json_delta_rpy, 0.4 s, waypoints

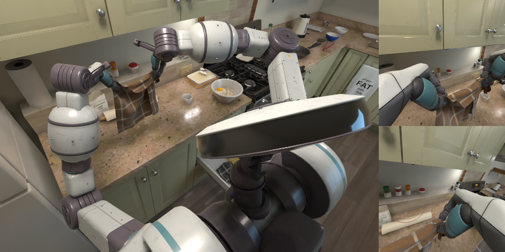R 738 -149 1317, 27 15 -95, 70 -71 9, 0, tips 21 46 154, 28 63 154, 4 59 154. L 738 44 1317, 9 -55 -83, -97 12 -19, 0, tips 21 -48 154, 31 -62 155, 9 -60 154. Base. Camera 6 254 1796, 54 -46 -71, -62 -79 4

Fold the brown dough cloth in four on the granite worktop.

{"right": {"position": {"x": -0.6, "y": -1.2, "z": -5.0}, "rotation": {"roll": 0.4, "pitch": 0.2, "yaw": 0.0}, "thumb": {"thumb_x": 4.6, "thumb_y": 36.0, "thumb_z": -15.9}, "index": {"index_x": 0.4, "index_y": -21.7, "index_z": -10.4}, "middle": {"middle_x": 3.5, "middle_y": -10.3, "middle_z": -5.3}}, "left": {"position": {"x": 1.5, "y": 1.9, "z": 0.6}, "rotation": {"roll": 0.2, "pitch": 2.3, "yaw": 1.0}, "thumb": {"thumb_x": 5.0, "thumb_y": -36.6, "thumb_z": -16.7}, "index": {"index_x": -2.6, "index_y": 24.6, "index_z": -11.6}, "middle": {"middle_x": -2.2, "middle_y": 11.3, "middle_z": -6.3}}, "base": {"forward": -0.1, "left": -0.2, "turn_left": 0.0}}
